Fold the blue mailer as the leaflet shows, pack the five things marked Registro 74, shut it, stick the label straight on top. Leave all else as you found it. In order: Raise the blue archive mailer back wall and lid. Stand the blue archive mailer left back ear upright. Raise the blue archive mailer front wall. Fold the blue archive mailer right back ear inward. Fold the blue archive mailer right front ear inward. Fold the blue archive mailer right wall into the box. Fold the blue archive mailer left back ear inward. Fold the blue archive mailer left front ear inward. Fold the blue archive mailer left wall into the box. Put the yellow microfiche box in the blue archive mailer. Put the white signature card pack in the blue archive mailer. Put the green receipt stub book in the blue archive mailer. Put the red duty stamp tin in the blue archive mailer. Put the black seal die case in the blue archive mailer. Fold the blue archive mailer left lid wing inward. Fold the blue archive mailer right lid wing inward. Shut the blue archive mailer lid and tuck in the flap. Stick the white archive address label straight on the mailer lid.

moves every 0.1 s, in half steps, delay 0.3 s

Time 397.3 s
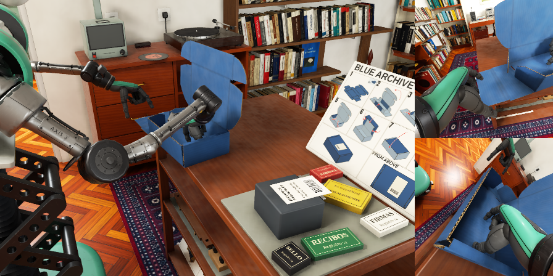C527 R488633505513599508450500587043t517508625i515589626m506543574r490540566l478539560e440600424 L433627566539585464417516447059t515505625i515404626m506457573r490460565l479461559e310580580

L465532506492502488500t500494500i500506500
L466530508492504488500
L468528507492504488500t500496500
Ri500501499 L480518505495502494500t500497500i500504500r500500499l501500499
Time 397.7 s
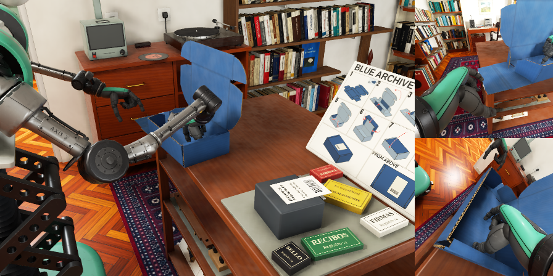C527 R488633505513599508450500587043t517508625i515588626m506543574r490540566l478539560e440600424 L425632568547578458417522449053t516501625i515409625m506457574r490460566l478461560e303573578

Rt501496499 L494508501t500497500m500500498r500499498l501500498
Li500499500m500500501r500499500l501500500
Lm500500501r500500501
Rt503497500i501500501 Lm500500501l500500501
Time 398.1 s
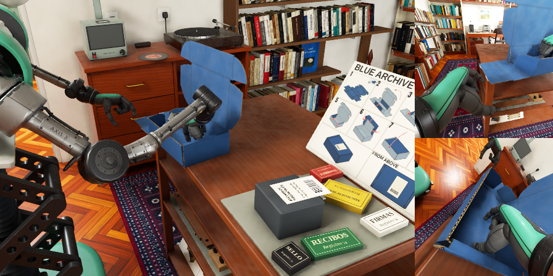C527 R488633505513599508450500587043t517507625i515588625m506543574r490540566l478539560e440600424 L419636569552572453418526449044t516495624i515414625m506457574r490460566l478461560e302568580

hold
L504506500
Rt503498501i501499501 L504522496496502497500
Rt501498501 L505538493494502496500
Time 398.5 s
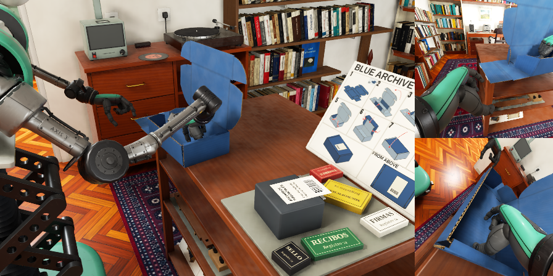C527 R488633505513599508450500586044t516507623i515588624m506543574r490540566l478539560e440600424 L419636569551572453418526449043t516493624i515413625m506457575r490460566l479461560e302568580

L509544487494502496500
Rt503498500 L515538477495500498500
Ri501499500 L522524467
Ri500499500 L524504463
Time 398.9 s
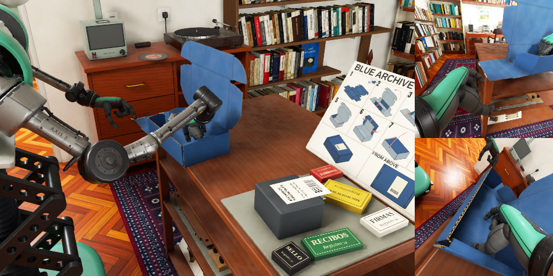C527 R488633505513599508450499586044t517507624i515588625m506543574r490540566l478539560e440600424 L419640568552570451418526449043t516493624i515413625m506457574r490460566l479461560e304569580

Rt502499500 L519464475501500502500
Ri500498501 L515430486504500503500
Rt502500501 L517414485506498508500
L526414476512496514500
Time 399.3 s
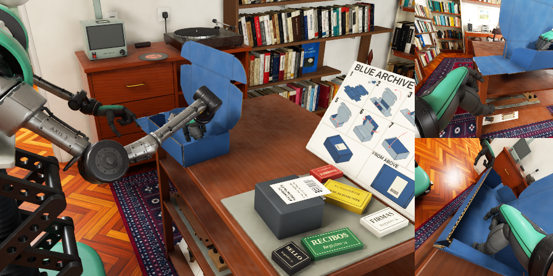C527 R488633505512599508450499586044t517507624i515588625m506543574r490540566l478539560e440600424 L423644561553568449418525449043t516493624i515413625m506457574r490460566l479461560e304578577

Rt503500501i501498500 L536418469518496518500e504548471
L545426460522496518500e531560482
Ri501497500 L553436454529494517500e561568492
L555448448532492515500i500499501e586574497
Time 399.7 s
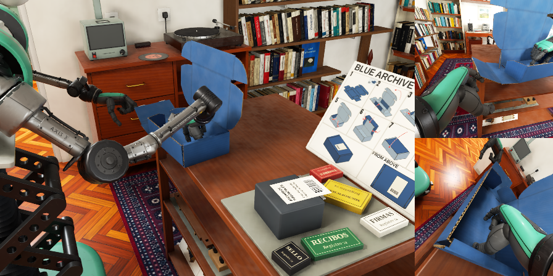C527 R488633505512599508450499586044t517507624i515588626m506543574r490540566l478539560e440600424 L426630559550573453418523448043t516493624i515414625m506457574r490460566l479461560e300580573

Rt502501500 L556462446535490512500e601576492
L553478445536490509500e606574479
L551490446535490503500
L547500447535490494500i501499500
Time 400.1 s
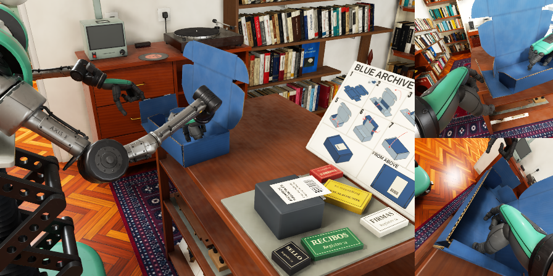C527 R488633505513599508450500586044t517507624i515587625m506543574r490540566l478539560e440600424 L434617551542586470417523449042t516493624i514414625m506457574r490460566l479461560e311593570

L545508451533488486500
Ri501496500 L542508454530490483500i500500499
L534508461522496487500
L528506471515502495500
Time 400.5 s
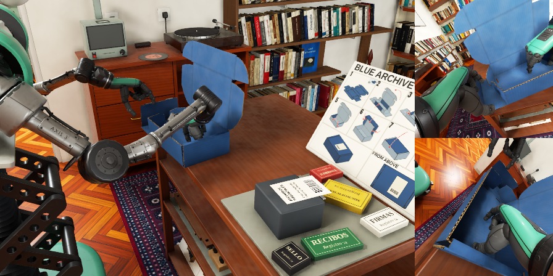C527 R488633505513599508450499586044t517507624i515588625m506543574r490540566l478539560e440600424 L444614541542590495421534449043t516493624i515413626m506457574r490460566l479461560e330607563

L517504485508504498500
Ri501495501
hold
Rt503502501
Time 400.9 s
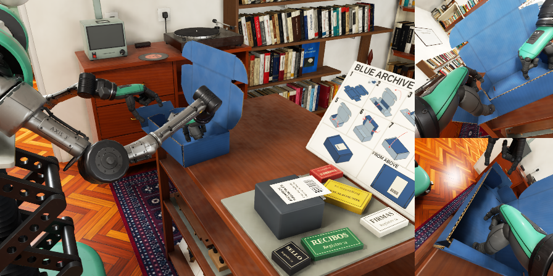C527 R488633505513599508450500586044t517507624i515588625m506543574r490540566l478539560e440600424 L451615533550586512427549453043t516493624i515413625m506457574r490460566l479461560e337613554

hold
Ri501495500 L502502499500490500500
L502504499502476499500e516516465
L503508496504472498500
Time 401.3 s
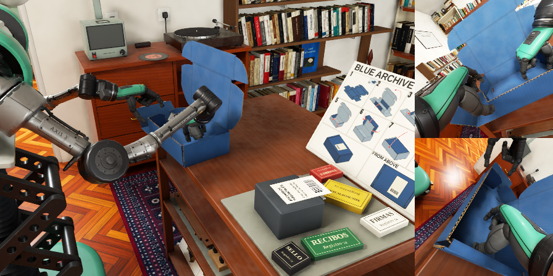C527 R488633505513599508450499586044t517507624i515588626m506543574r490540566l478539560e440600424 L452615533551585512427550454043t516493624i515413625m506457574r490460566l479461560e338614554

Ri501495500 L506510495505480502500
L508510494503500505500
L511508495502520508500
Rt503502500i501494501 L512508496501534511500
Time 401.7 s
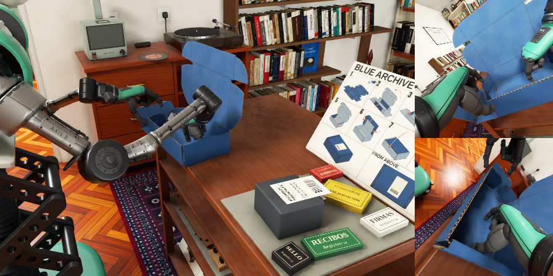C527 R488633505513599508450500586044t517507625i515587625m506543574r490540566l478539560e440600424 L451616533549585521434552445043t515493624i515413625m506457574r490460566l479461560e340616549

Rt502502500 L513506494500538513500
L513510494501536520500
L515514495502530526500
Ri501494500 L515516495503522532500e549484527
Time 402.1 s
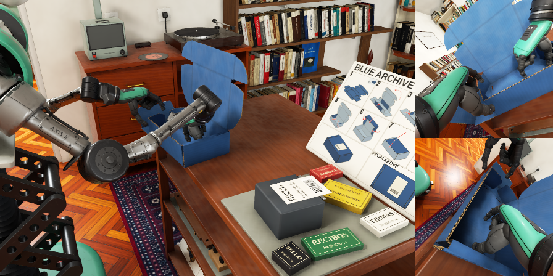C527 R488633505513599508450500586044t517507625i515587625m506543574r490540566l478539560e440600424 L453617531546587515424548456043t515493624i515413625m506457574r490460566l479461560e340615551

L516514492501516538500
L516512492502508539500
Rt503503499i501494500 L516510492502502539500
L515512490504494540500
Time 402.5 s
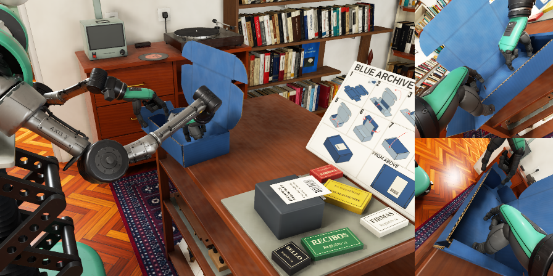C527 R488633505513599508450499586044t517506624i515587626m506543574r490540566l478539560e440600424 L455620530531594509410533472043t515493624i515413625m506457574r490460566l479461560e346611558

Rt503503500 L513512487508488538500
Rt503504500 L511514486512484534500
Ri501493501 L509514487515480530500
Rt503505501 L508512489513482522500
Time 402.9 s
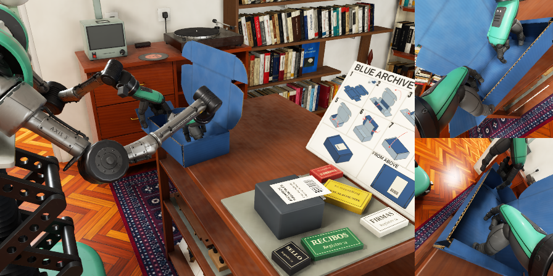C527 R488633505512599508450499586044t517506623i515588625m506543574r490540566l478539560e440600424 L456623528504599511404507472043t515493624i515413625m506457574r490460566l479461560e361610556

Ri501492501
hold
hold
hold
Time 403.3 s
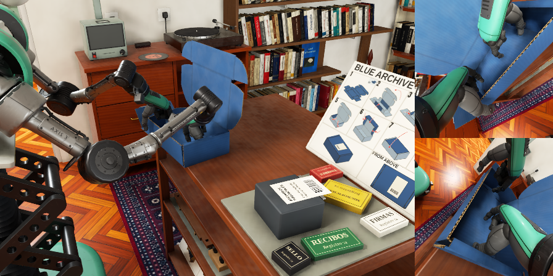C527 R488633505512599509450499586044t517507624i515588626m506543574r490540566l478539560e440600424 L457625525484597519408493461043t515493624i515413625m506457574r490460566l479461560e374608549

Ri501492500 L502468504t499504500i500497500
L500438509498500501500t499509500i500492500
L500432527490496494500t499514500i500489501
Rt503506501 L500454545482490487500t500516499i500485499
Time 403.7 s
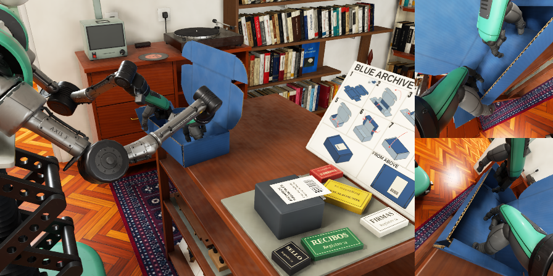C527 R488633505512599508450499586044t517507624i515587626m506543574r490540566l478539560e440600424 L456625526484597519408493461043t515493624i515413625m506457574r490460566l479461560e375608548

Ri501491500 L498478559476486483500e461508529
L498492564472486480500
L497500566472486480500
Rt503506500 L497506566474486479500
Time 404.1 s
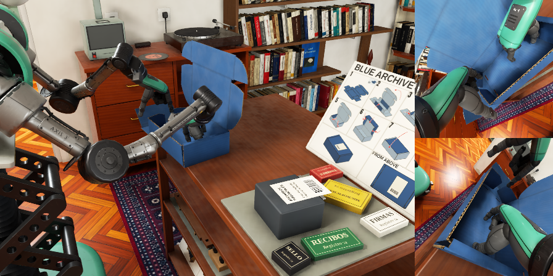C527 R488633505513599508450499586044t517507624i515587625m506543574r490540566l478539560e440600424 L456613532490599510410495457067t515509624i515398625m506457574r490460566l479461560e375607551

L493518571479488484500
L491534572483492488500
L497556553489496492500
L511570526
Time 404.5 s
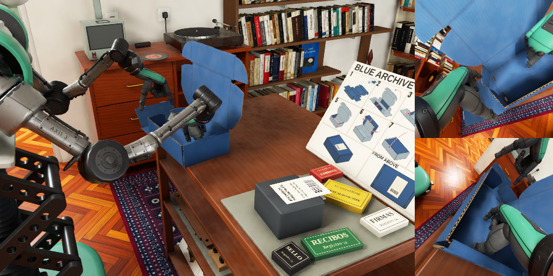C527 R488633505513599508450500586043t517507625i515587625m506543574r490540566l478539560e440600424 L455613544504600491414499450070t515512623i515397625m506457574r490460566l479461560e364610555

L526552494
L539524471
L542504459503500501500
L540500455506500504500
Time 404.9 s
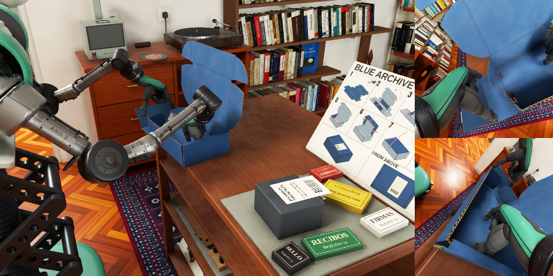C527 R488633505513599508450500586043t517507624i515587625m506543574r490540566l478539560e440600424 L455624553509598485415499448070t515512623i515397625m506457574r490460566l479461560e354612556

L537498453509500504500
L536498451510500506500i501497499
L534500447510500506500i501496499
L533500450509500504500
